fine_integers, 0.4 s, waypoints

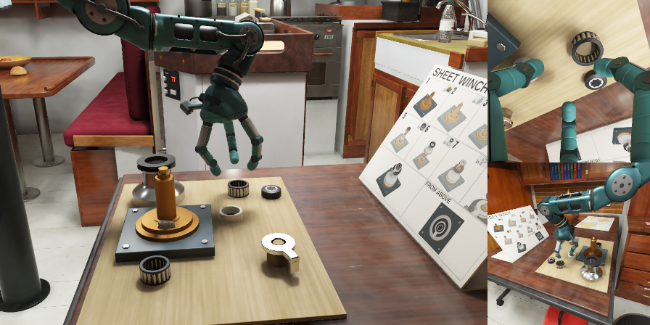R 561 79 91, 16 -5 -99, 82 56 10, 63, tips 0 -40 153, 35 20 153, -34 20 153. Base. Camera 630 -761 417, -5 93 -36, 100 6 -1
56087,7868,9132,13951,26259,449,6299,0,-3975,15264,3476,2007,15276,-3421,1975,15266,0,0,0

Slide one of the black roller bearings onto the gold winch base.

56444,9490,7936,22693,19409,2372,6299,0,-3983,15261,3524,2000,15271,-3471,1996,15282,-4,13,-1
